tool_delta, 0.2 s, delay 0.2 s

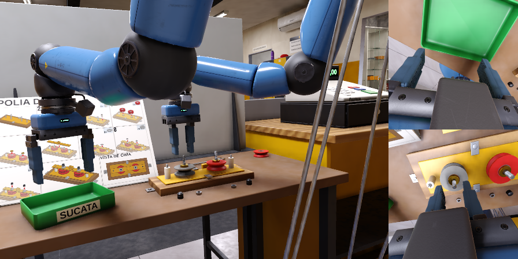R -39 144 775, 1 100 1, 92 -1 40, 34. L -278 143 584, 0 100 0, 68 0 73, 94. Base. Camera 245, -1 12 99, 100 5 0

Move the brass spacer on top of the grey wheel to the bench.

R500500534500500500500 L500500500 B500500500
